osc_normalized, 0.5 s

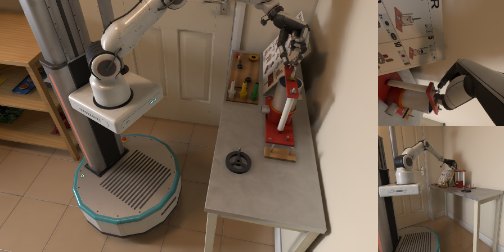R 638 481 997, 35 -68 -65, 91 42 5, 7, tips 21 45 177, 23 84 178, 9 63 93, -14 59 84, -31 58 76. Base. Camera 840 -543 1594, -40 57 -71, 82 57 -1

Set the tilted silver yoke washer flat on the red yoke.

[0.000, -0.002, -0.049, 0.000, 0.000, 0.000, 1.00, 0.000, 0.000, 0.000, 0.000, 0.000, 0.000, 0.001, 0.000, 0.006, 0.000, 0.000, 0.000, 0.002, -0.004, 0.007, 0.000, 0.000, 0.000]
